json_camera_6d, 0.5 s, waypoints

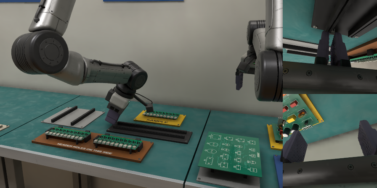R 364 -22 899, 7 92 38, -83 -16 53, 94. L -101 84 975, -42 84 35, -20 29 -94, 8. Base. Camera 1186, 0 -96 -28
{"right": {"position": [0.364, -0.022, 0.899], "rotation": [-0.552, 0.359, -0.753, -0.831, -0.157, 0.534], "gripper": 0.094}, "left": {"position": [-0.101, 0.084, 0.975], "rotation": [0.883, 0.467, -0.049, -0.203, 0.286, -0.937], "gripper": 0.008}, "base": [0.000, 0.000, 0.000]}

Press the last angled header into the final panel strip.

{"right": {"position": [0.364, -0.022, 0.899], "rotation": [-0.550, 0.359, -0.754, -0.832, -0.158, 0.532], "gripper": 0.094}, "left": {"position": [-0.100, 0.075, 0.969], "rotation": [0.878, 0.474, -0.071, -0.229, 0.284, -0.931], "gripper": 0.005}, "base": [0.000, 0.000, 0.000]}
